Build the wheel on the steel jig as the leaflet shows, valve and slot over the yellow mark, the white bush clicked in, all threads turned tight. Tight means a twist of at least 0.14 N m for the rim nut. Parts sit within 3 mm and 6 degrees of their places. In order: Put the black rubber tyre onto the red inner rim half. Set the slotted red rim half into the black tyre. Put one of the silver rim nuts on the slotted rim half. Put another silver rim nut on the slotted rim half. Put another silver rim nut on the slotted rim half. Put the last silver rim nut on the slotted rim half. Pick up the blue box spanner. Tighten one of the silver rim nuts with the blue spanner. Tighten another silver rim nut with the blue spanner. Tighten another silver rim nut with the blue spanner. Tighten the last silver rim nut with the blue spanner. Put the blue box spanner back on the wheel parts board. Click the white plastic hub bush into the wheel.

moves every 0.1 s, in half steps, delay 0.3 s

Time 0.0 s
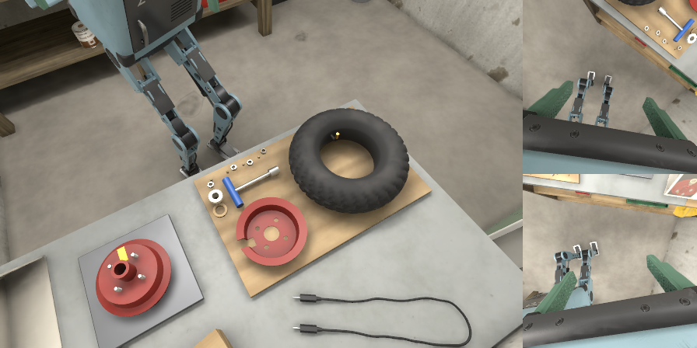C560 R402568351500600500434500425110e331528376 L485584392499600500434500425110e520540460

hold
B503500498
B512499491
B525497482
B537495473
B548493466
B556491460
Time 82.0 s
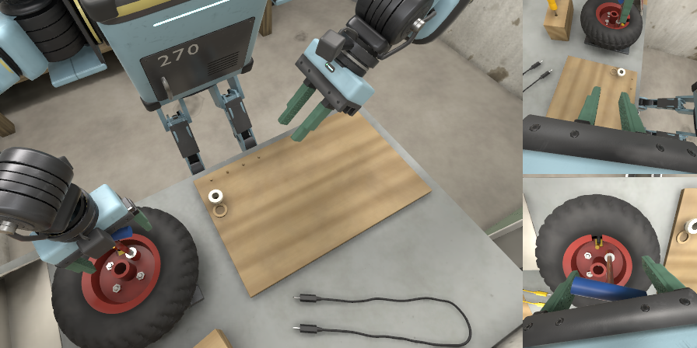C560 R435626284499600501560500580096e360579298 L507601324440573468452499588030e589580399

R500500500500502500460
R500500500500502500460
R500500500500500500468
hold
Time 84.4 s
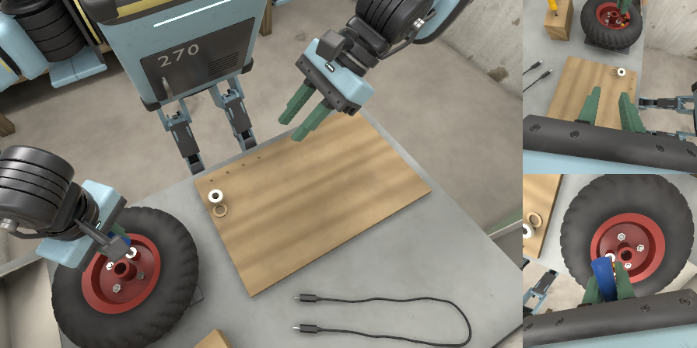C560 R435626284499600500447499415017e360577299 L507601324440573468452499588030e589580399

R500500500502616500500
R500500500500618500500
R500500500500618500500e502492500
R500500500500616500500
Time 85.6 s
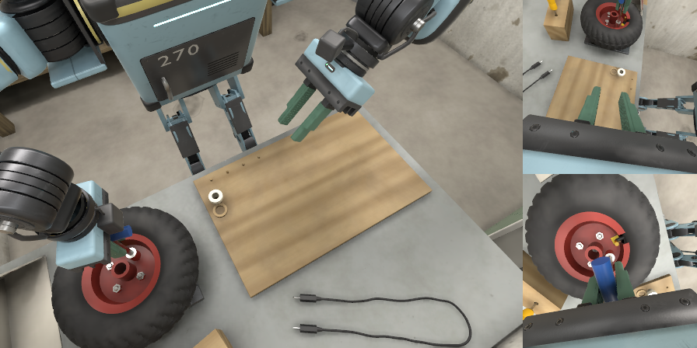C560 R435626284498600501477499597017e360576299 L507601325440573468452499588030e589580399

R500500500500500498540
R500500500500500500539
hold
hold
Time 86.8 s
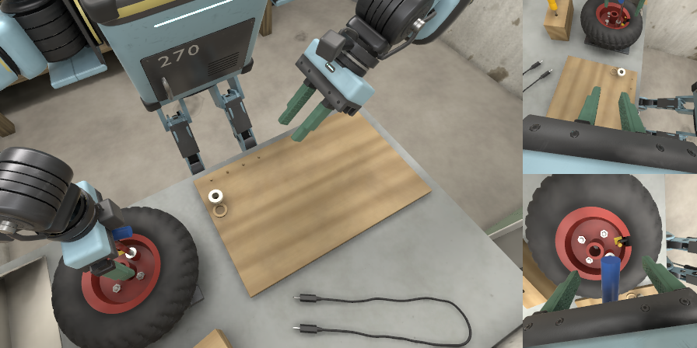C560 R435626284499600500437499578097e360576299 L507601325440573468452499588030e589580399

R500502500500382500500e500498500
R500500500500384500500
R500498500500384500500
R500500500500384500500
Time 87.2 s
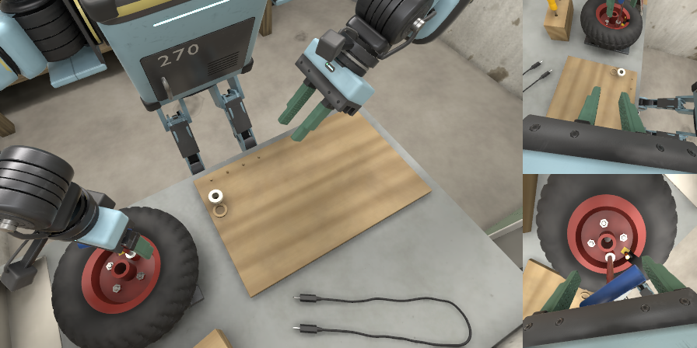C560 R435626284499600500400499503097e360576299 L507601324440573468452499588030e589580399

R500500500500384500500
R500502500500384500500e500498500
R500500500498382500500
R500498500498382500500
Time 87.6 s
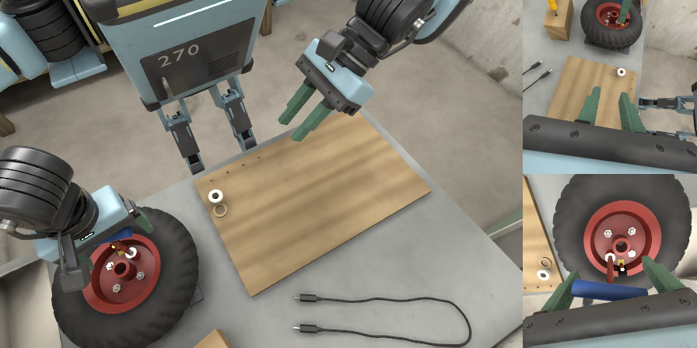C560 R435626284499600500433500426097e360578299 L507601325440573468452499588030e589580399

R500500500500384500500
R500500498500384500500e500498500
R500502500500384500500
R500500500500384500500
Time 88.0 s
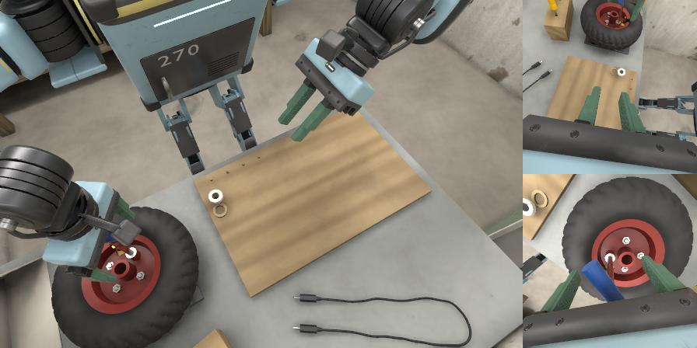C560 R435626284499600500513500401097e360578299 L507601325440573468452499588030e589580399

R500500500500384500500
R500500500498384500500e500500500
R500500500498382500500
R500498500500384500500
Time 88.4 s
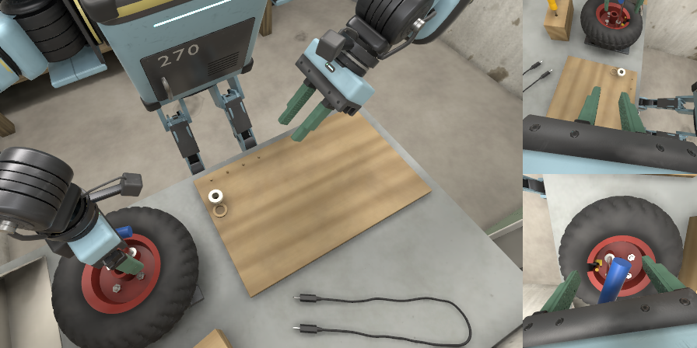C560 R435626284499600501584501446097e360578299 L507601325440573468452499588030e589580399

R500500500500384500500e500500500
R500500500500384500500
R500500500500382500500
R500502500500390500460e500500500
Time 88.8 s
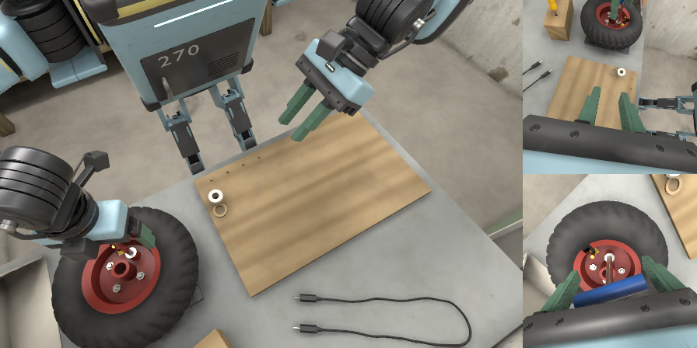C560 R435626284499600501596501528097e360579298 L507601325440573468452499588030e589580399

R500500500500432500460
R500500500500476500460
R500500500500496498460
R500500500500500498460
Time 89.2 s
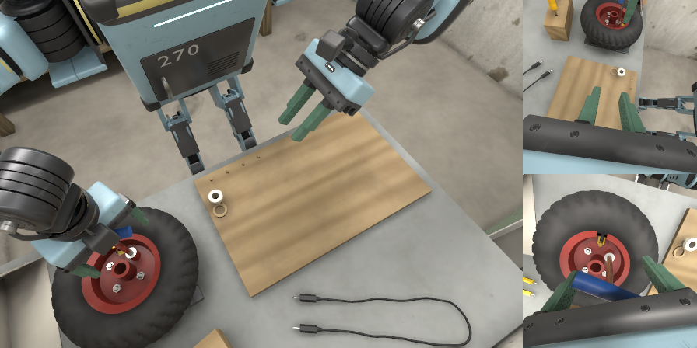C560 R435626284498600501546500589087e360578298 L507601324440573468452499588030e589580399

R500500500500502500460
R500500500500502500463
R500500500500500500500
hold
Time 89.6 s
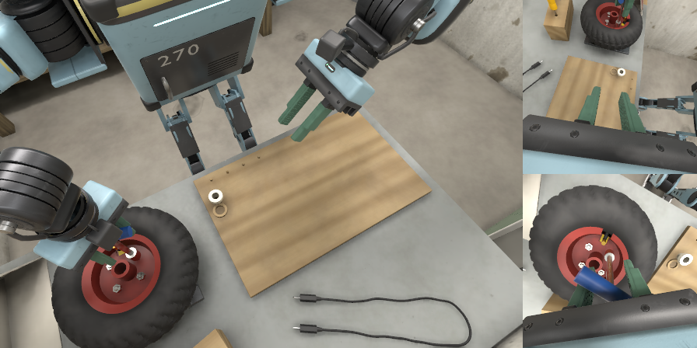C560 R435626284499600501542500591030e360579299 L507601324440573468452499588030e589580399

hold
R500500500500508500500
R500500500500548500500
R500500500500592500500
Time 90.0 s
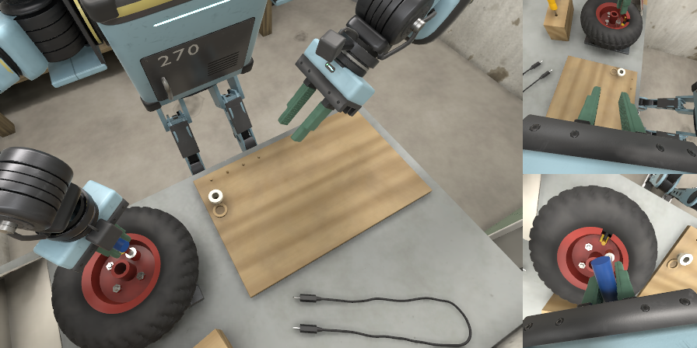C560 R435626284499600501542500591017e360579299 L507601324440573468452499588030e589580399

R500500500500612500500
R500500500500616500500e500496500
R500500500502616500500
R500500500502616500500
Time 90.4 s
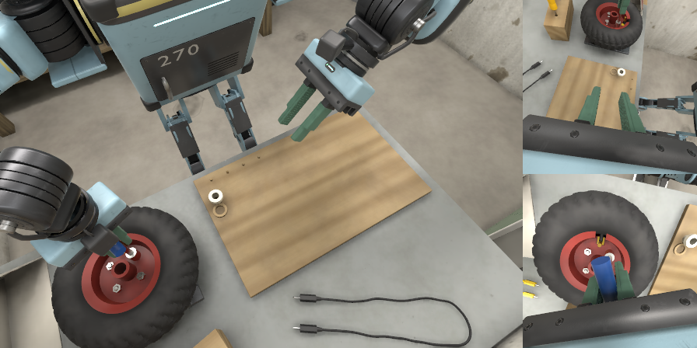C560 R435626284499600500577500563017e360579299 L507601324440573468452499588030e589580399

R500500502502616500500e502494500
R500500502500616500500
R500500502500618500500
R500500500502618500500e500496500
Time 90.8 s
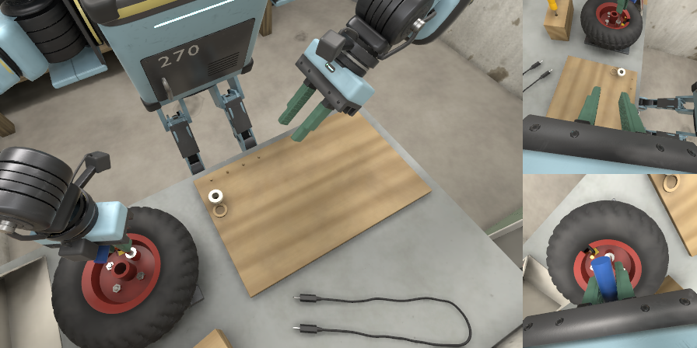C560 R435626284499600500598501482017e360578299 L507601324440573468452499588030e589580399

R500500500502616500500
R500500500502616500500
R502500500500618500500
R502500500500618500500e500492500
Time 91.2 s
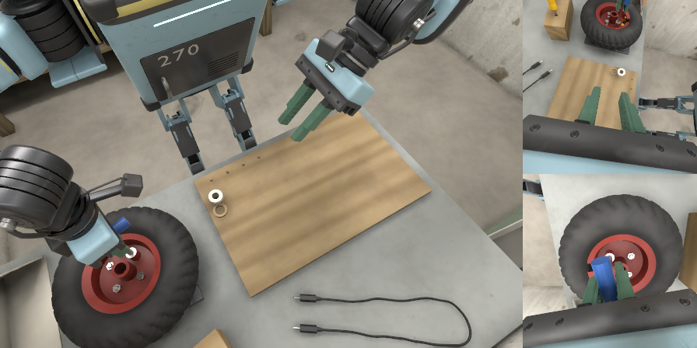C560 R435626284499600500551500414017e360577299 L507601324440573468452499588030e589580399

R500500500500616498500
R500500500500616498500
R502500500500618498500
R502500500500616500500e498498500
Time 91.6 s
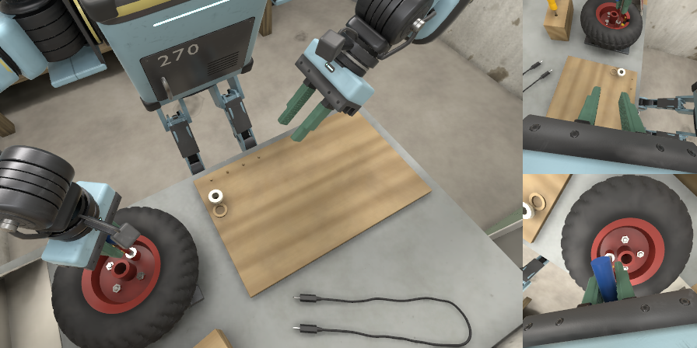C560 R435626284498600500467499406017e360577299 L507601325440573468452499588030e589580399

R500500500500616500500
R500500500500616498500
R500500500500618498500e498494502
R500500500500616498500
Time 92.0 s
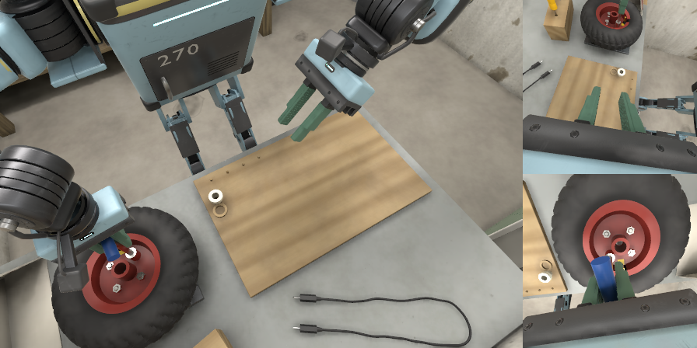C560 R435626284498600500407498463017e360577299 L507601324440573468452499588030e589580399

R502500500502616500500
R502500500502618500500
R502500500500618500500e500496500
R500500500500608500500
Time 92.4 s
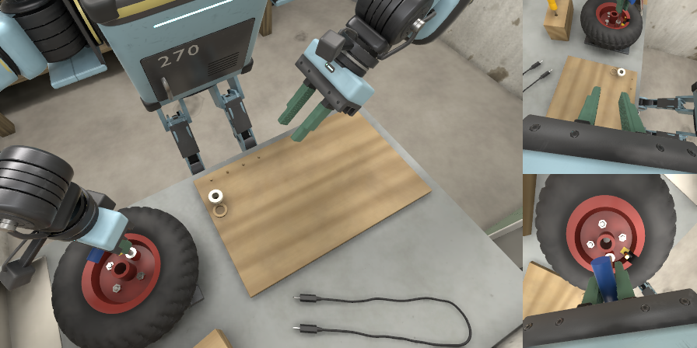C560 R434626284499600500412499547017e360576299 L507601325440573468452499588030e589581399

R500500500500568498500
R500500500500526498500
hold
R502500500500500500500
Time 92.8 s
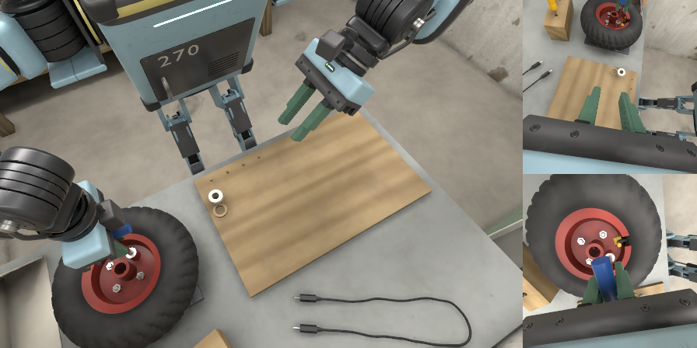C560 R435626284498600501473499596017e360576299 L507601325440573468452499588030e589580399

R502500500500500500540
R500500500500500500540
R500500500500500500540
R500500500500500500527
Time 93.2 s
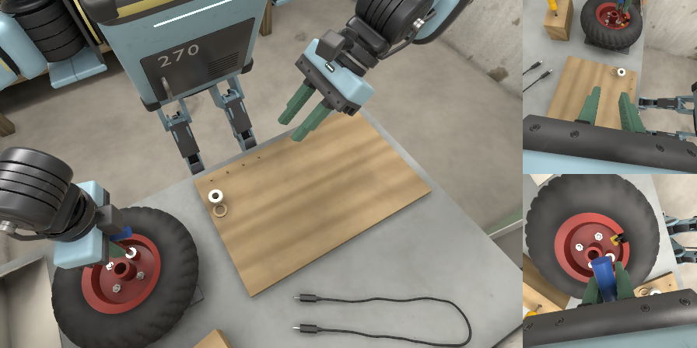C560 R435626284499600501478499597017e360576299 L507601324440573468452499588030e589580399

hold
hold
R500500500500492500532
R500500500500452500500
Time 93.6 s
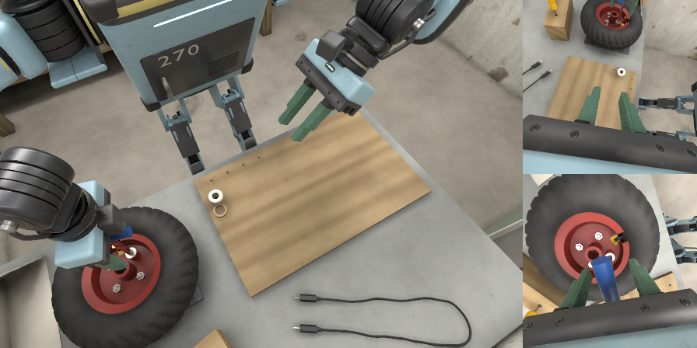C560 R435626284499600500478499597064e360576299 L507601324440573468452499588030e589580399

R500500500500408500500e496496502
R500500500500388500500
R500500500500384500500
R500502500500382500500
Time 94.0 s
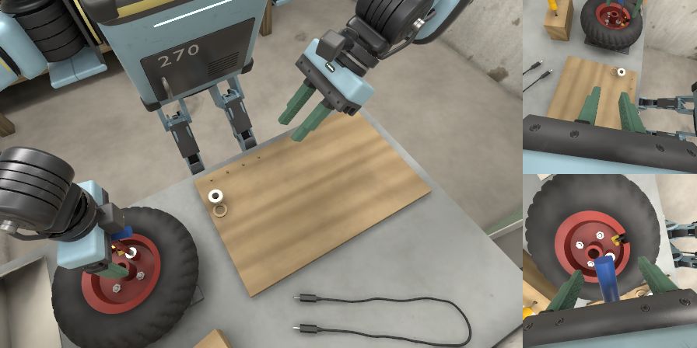C560 R435626284498600500455499589096e360576299 L507601324440573468452499588030e589580399

R500500500500382500500e496498502
R500498500500384500500
R500498500500384500500
R500502500500384500500
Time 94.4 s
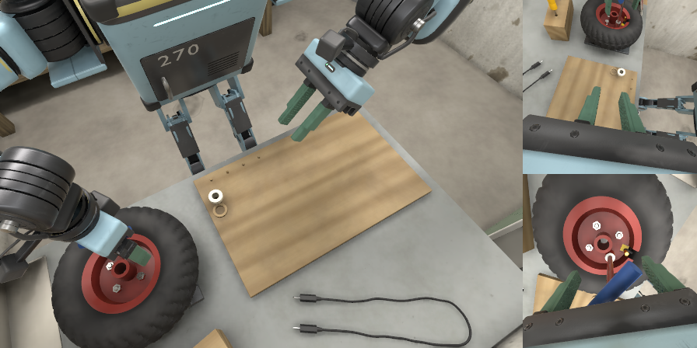C560 R435626284499600500403499524096e360576299 L507601324440573468452499588030e589580399

R500500500500384500500e500500500
R500500500500384500500
R500500500500384500500
R500502500500384500500
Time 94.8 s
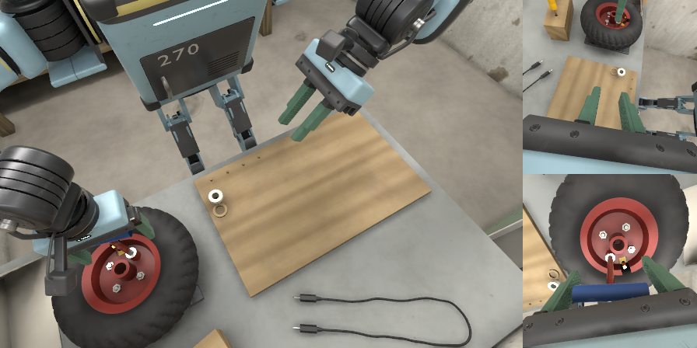C560 R435626284499600500419499442096e360577299 L507601324440573468452499588030e589580399

R500500500500382500500e500498500
R498500500500384500500
R500498500498384500500
R500500500498384500500
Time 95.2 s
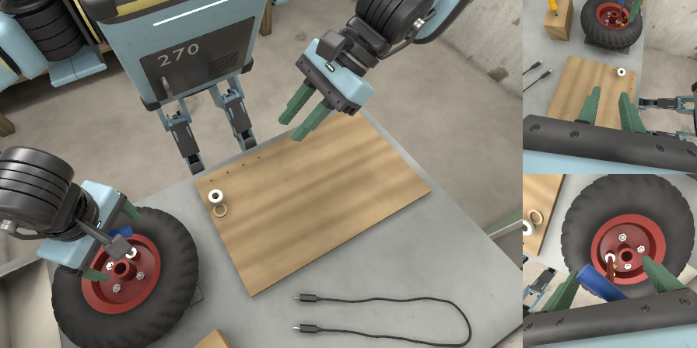C560 R435626284499600501491500400096e360578299 L507601324440573468452499588030e589580399

R500500500500382500500e500496500
R500500500500384500500
R500500500500384500500
R500502500500384500500
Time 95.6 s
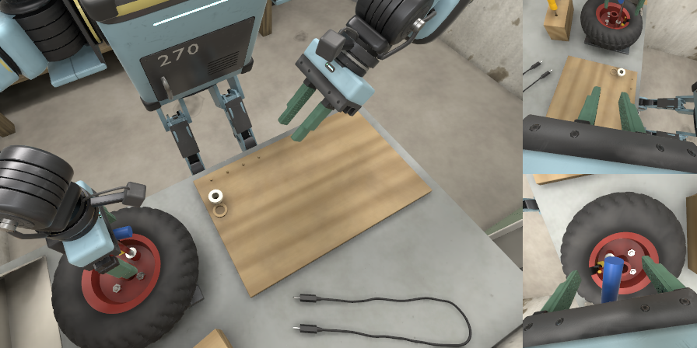C560 R435626284499600500570501429096e360578299 L507601325440573468452499588030e589580399

R500500500500384500500
R500498500500384500500e498500500
R500500500500382500500
R500500500498382498500
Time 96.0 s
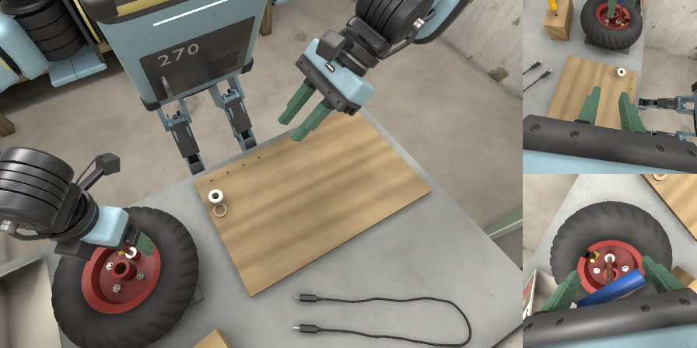C560 R435626284499600501600501507096e360579299 L507601324440573468452499588030e589580399

R500500500500392498460e498496502
R500500500500432500460
R500500500500474500460
R500500500500496500460
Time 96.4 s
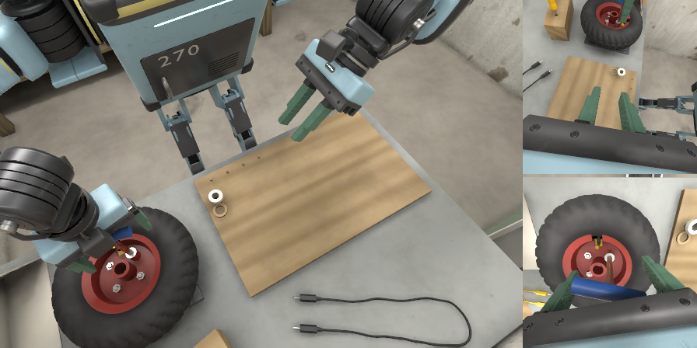C560 R435626284499600500559500580096e360579299 L507601324440573468452499588030e589580399

R500500500500502500460
R500500500500502500460
R500500500500500500461
hold
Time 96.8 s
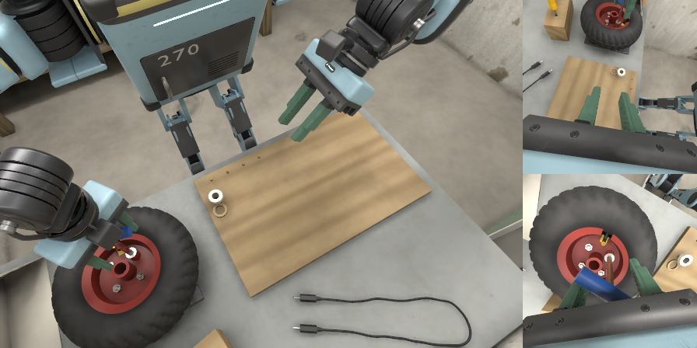C560 R435626284499600501542500591046e360578299 L507601324440573468452499588030e589580399

hold
hold
R500500500500508500500
R500500500500548500500
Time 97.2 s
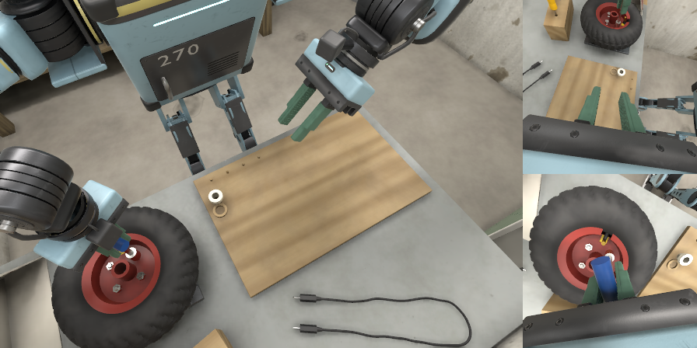C560 R435626284499600501542500591017e360578299 L507601324440573468452499588030e589580399

R500500500500592500500
R500500500500612500500
R500500500500616500500e502492500
R500500500500618500500
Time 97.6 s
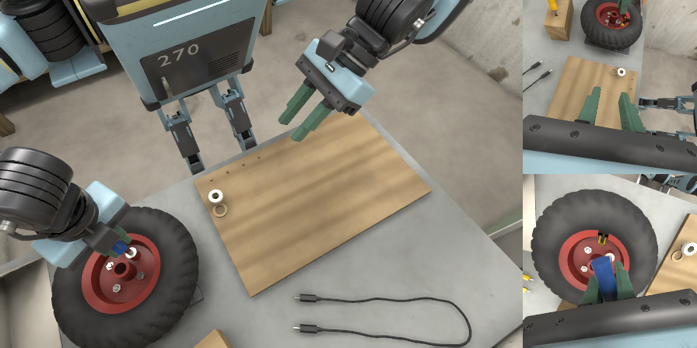C560 R435626284499600501570500571017e360579299 L507601324440573468452499588030e589580399

R500500500500618500500
R500500500502616500500
R500500500502616500500e500496500
R500500500502616500500
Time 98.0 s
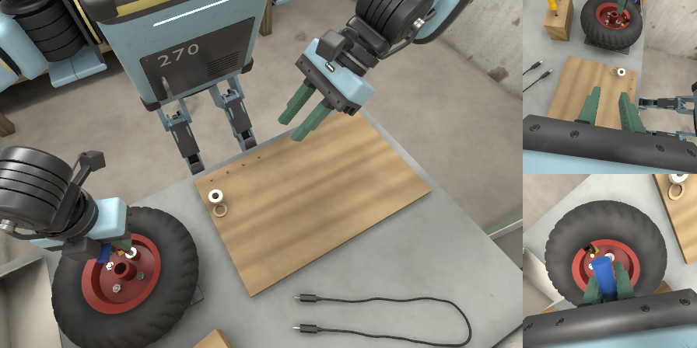C560 R435626284499600500600501493017e360578299 L507601324440573468452499588030e589580399

R500500502500616500500
R500500502500618500500
R500500500502616500500e500494500
R500500500502616500500
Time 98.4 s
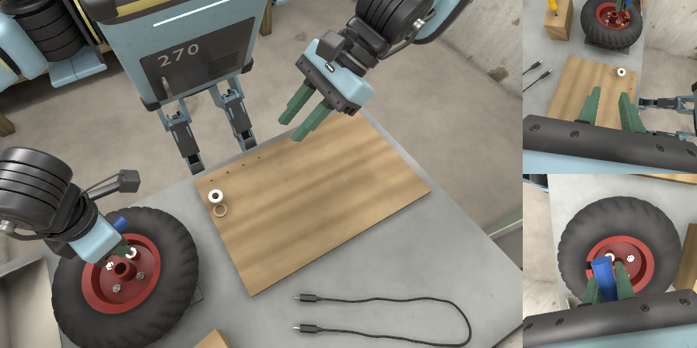C560 R435626284499600500560500420017e360578299 L507601324440573468452499588030e589580399

R502500500502618500500
R502500500500618500500
R500500500500616498500e498494502
R500500500500616498500
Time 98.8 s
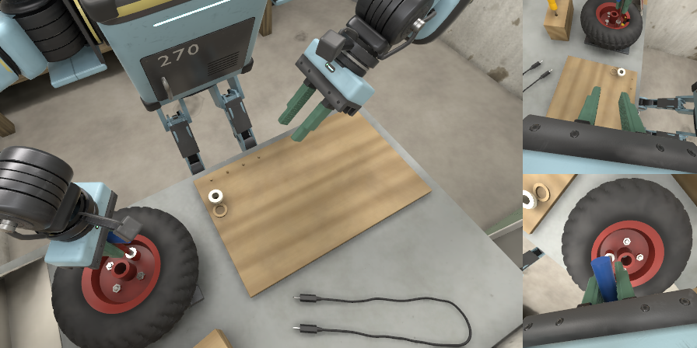C560 R435626284499600500477500403017e360577299 L507601325440573468452499588030e589580399

R500500500500618498500
R502500500500618500500
R502500500502616500500e500494500
R500500500500616500500
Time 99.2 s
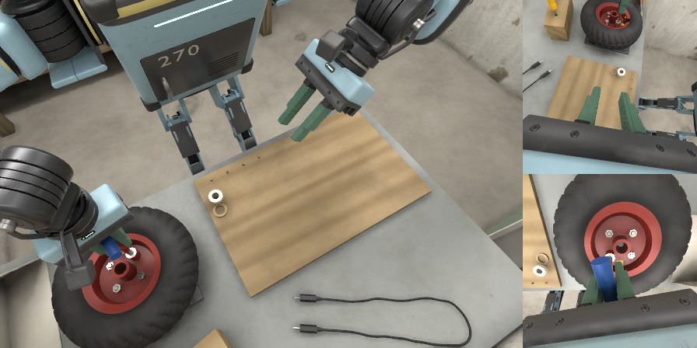C560 R434626284499600500411499454017e360577299 L507601325440573468452499588030e589580399

R500500500500616498500
R500500500500616498500e498496502
R500500500500618500500
R502500500500618500500
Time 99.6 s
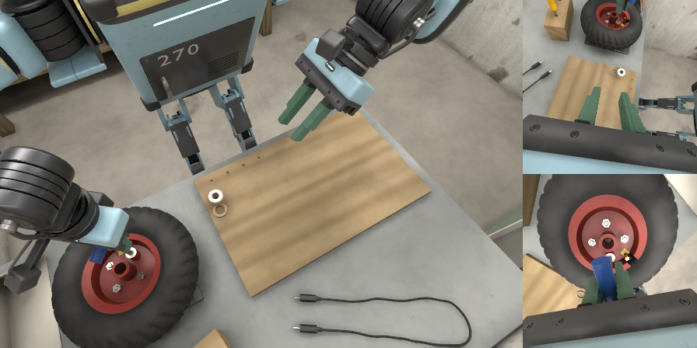C560 R435626284499600500407499537017e360576299 L507601325440573468452499588030e589580399

R500500500500608500500
R500500500500568498500
R500500500500526498500
hold
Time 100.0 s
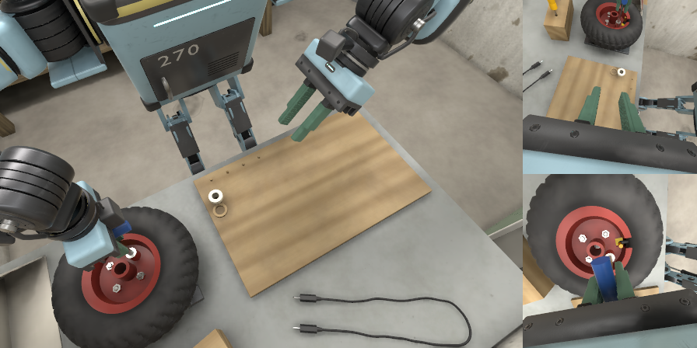C560 R435626284498600500467499594017e360576299 L507601324440573468452499588030e589580399

hold
R502500500500500500540
R502500500500500500540
R500500500500500500539
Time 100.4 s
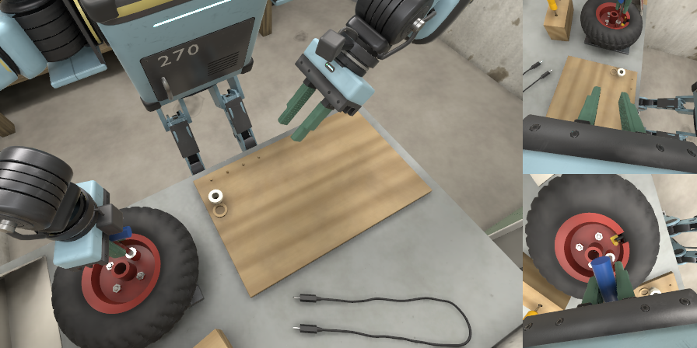C560 R434626284499600500478500597017e360576299 L507601324440573468452499588030e589580399

hold
hold
hold
R500500500500492500532
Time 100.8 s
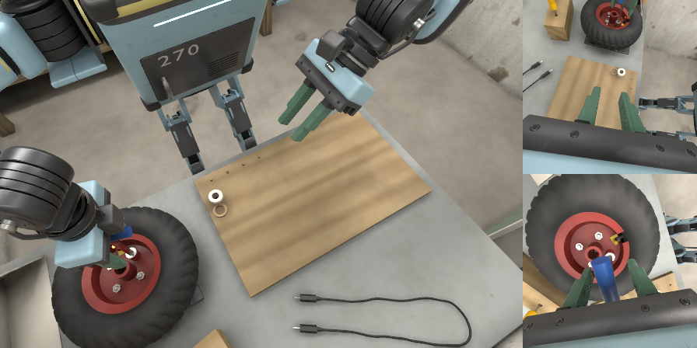C560 R435626284499600500478500597065e360576299 L507601324440573468452499588030e589580399

R500500500500452500500e502492500
R500500500500408500500
R500500500500386500500
R500502500500382500500
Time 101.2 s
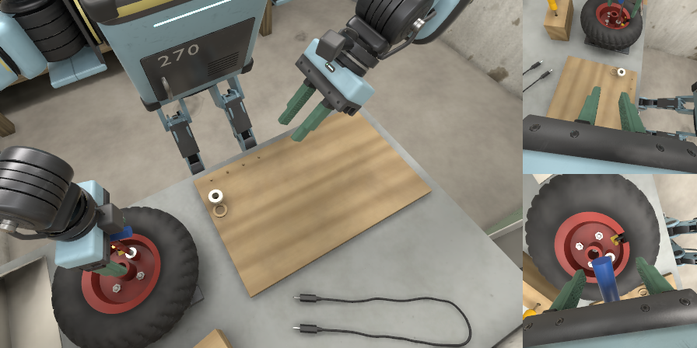C560 R435626284499600500464499593093e360576299 L507601324440573468452499588030e589580399

R500500500500382500500e500498500
R500500500500382500500
R500498500500382500500
R500500500500382500500
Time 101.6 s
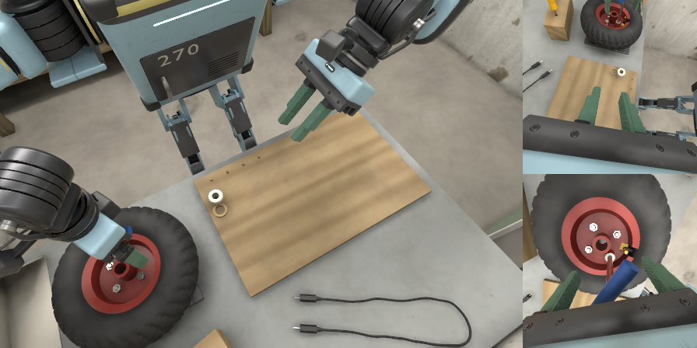C560 R435626284499600500406499534097e360576299 L507601324440573468452499588030e589580399

R500500500498382500500
R500502500498382500500e496498502
R500500500500382500500
R500498500500392500460
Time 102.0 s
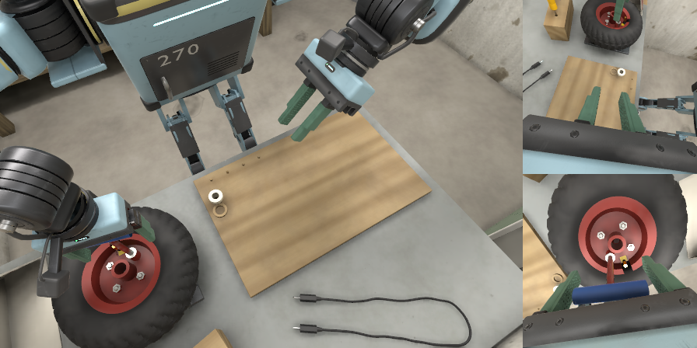C560 R435626284499600500414499449097e360577299 L507601324440573468452499588030e589580399

R500500500500432500460
R500502500500474500460
R500500500500496500460
R500498500500500500460
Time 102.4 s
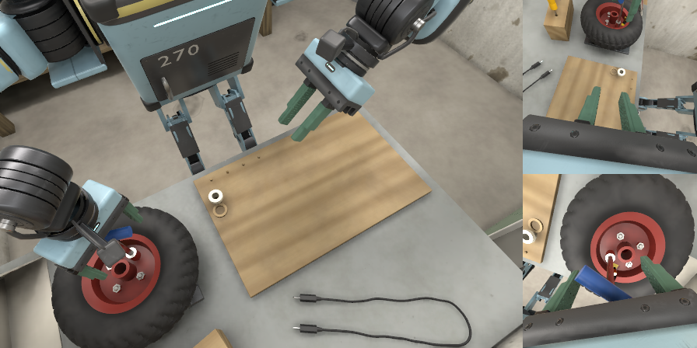C560 R435626284499600500469500405078e360578299 L507601324440573468452499588030e589580399

R500500500500500500460
R500500500500500500465
hold
hold
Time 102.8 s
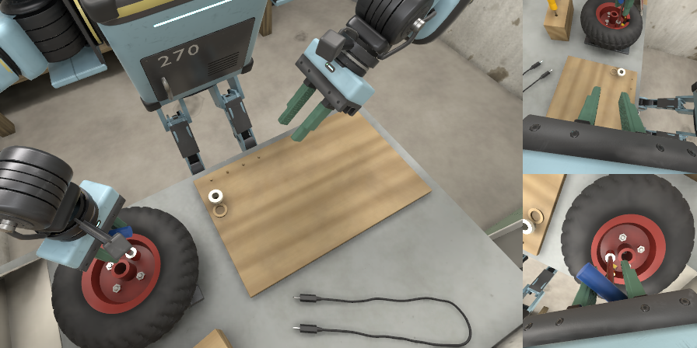C560 R435626284499600500472500404021e360578299 L507601325440573468452499588030e589580399

hold
R500500500500508500500
R500500500500546500500
R500500500500584500500e502492500
R500500500500602500500
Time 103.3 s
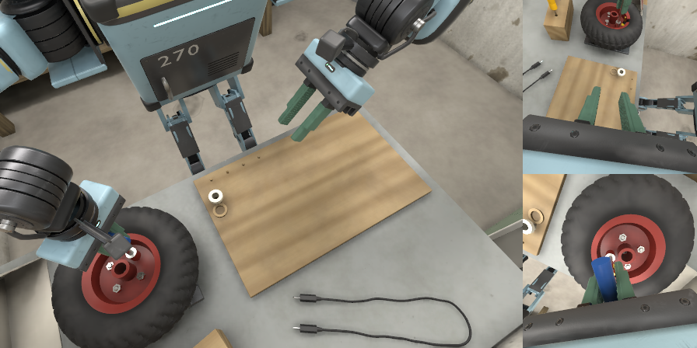C560 R435626284499600500469500405017e360578299 L507601324440573468452499588030e589580399

R500500500502604500500
R500500500502596500500
R500500500500582500500
R498500502500566500500e502496500
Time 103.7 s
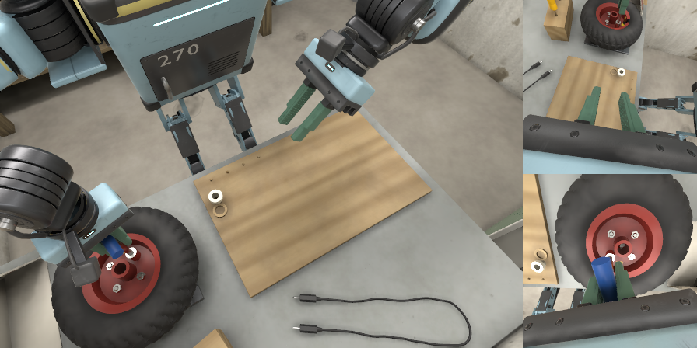C560 R435626284499600500416499446017e360577299 L507601324440573468452499588030e589580399

R498500502502552500500
R498500502502532500500
hold
hold
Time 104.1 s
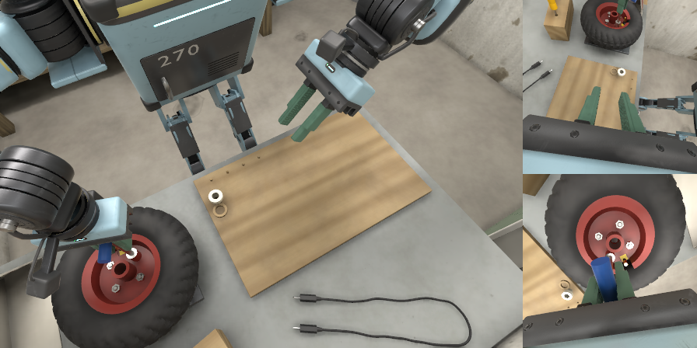C560 R435626284499600500400499491017e360577299 L507601324440573468452499588030e589580399

R498500502500486500500
R498500502500470500500
R500500500500474500500
R500500500
